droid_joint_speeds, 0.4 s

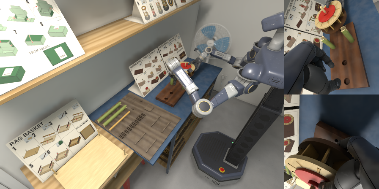R joints 54 47 -67 85 85 -71 119, 553 -110 154, 30 95 -2, 7 -4 -100, 61, tips 15 6 124, 21 83 125, 4 82 126, -13 80 122, -27 79 109. L joints 59 78 -63 84 102 -90 -45, 491 257 250, 0 0 -100, -34 94 0, 15, tips 15 -26 124, 15 -68 125, 6 -43 75, -10 -40 67, -21 -39 60. Torso joints 629. Base. Camera 91 1140 990, 47 -57 -67, -79 -61 -2

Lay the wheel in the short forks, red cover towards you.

[-0.32, 0.59, 0.11, -0.11, 0.22, -0.36, 0.13, 0.52, 0.000, 0.000, 0.000, 0.000, 0.000, 0.000, 0.000, 0.000, 0.000, 0.000, 0.000, 0.000, 0.000, 0.000, 0.000, 0.00, 0.00, 0.00, 0.00, 0.00, 0.00, 0.00, 0.85, 0.000, 0.000, 0.000, 0.000, 0.000, 0.000, 0.000, 0.000, 0.000, 0.000, 0.000, 0.000, 0.000, 0.000, 0.000, 0.000, 0.000, 0.000, 0.000]
